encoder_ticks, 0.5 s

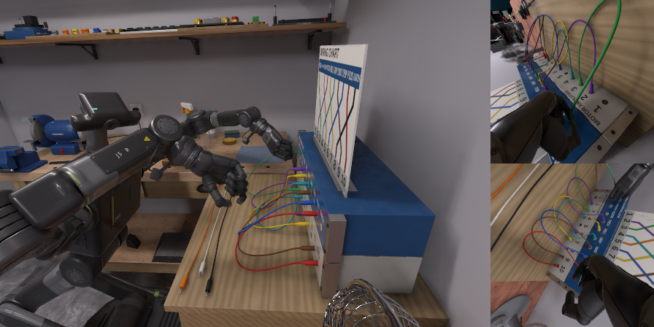R joints 152 46 -104 113 81 -77 -15, 541 -217 196, 56 -61 -56, 54 78 -31, 12, tips 17 28 106, 17 66 108, 7 44 74, -10 41 66, -22 39 59. L joints 127 50 -98 87 98 -42 -83, 705 230 141, 90 14 -42, 0 95 31, 1, tips 18 -35 106, 19 -57 107, 6 -43 71, -10 -40 63, -21 -39 56. Torso joints 137. Base. Camera 612 -694 513, -9 91 -41, 100 8 -4
3778,2572,862,3332,2974,1175,1882,12,17,28,106,17,66,108,7,44,74,-10,41,66,-22,39,59,3492,2616,934,3035,3168,1567,1101,1,18,-35,106,19,-57,107,6,-43,71,-10,-40,63,-21,-39,56,137,0,0,2048

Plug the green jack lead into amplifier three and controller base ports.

3778,2572,862,3331,2974,1175,1882,12,17,28,106,17,66,108,7,44,74,-10,41,66,-21,39,58,3492,2616,934,3036,3168,1568,1102,0,19,-44,102,21,-47,103,6,-43,66,-9,-41,57,-21,-40,52,137,0,0,2048
